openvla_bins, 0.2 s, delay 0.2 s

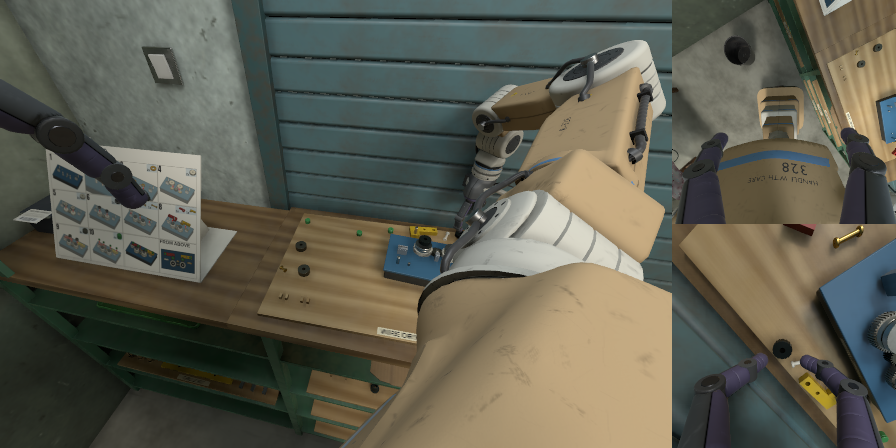R 349 -2 740, 0 77 64, -78 41 -48, 37, tips 0 -27 146, 0 26 147. L -189 15 146, 0 76 65, 58 -52 62, 126, tips 0 75 146, 0 -74 147. Base. Head -54 40. Camera 544, 0 -76 -65

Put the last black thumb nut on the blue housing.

128 133 133 128 128 128 74 128 128 128 128 128 128 128 128 128 128 128 128 255 128 128 128 128 128 128 128 128 128 128 128
